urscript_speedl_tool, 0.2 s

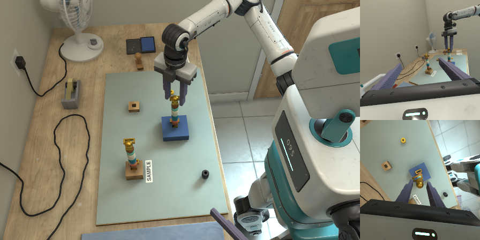R -7 804 698, 0 100 0, 87 0 -49, 46. L 41 722 217, -64 7 76, 77 6 64, 128. Base. Camera 1015, 1 80 60, 100 -1 0

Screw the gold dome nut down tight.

speedl(in_tool([0.000, 0.000, 0.000, 0.00, 0.00, -0.47]), a=5) # right
rq_move(163) # right
speedl(in_tool([0.000, 0.000, 0.000, 0.00, 0.00, 0.00]), a=5) # left
rq_move(0) # left
set_base([0.000, 0.000, 0.00])
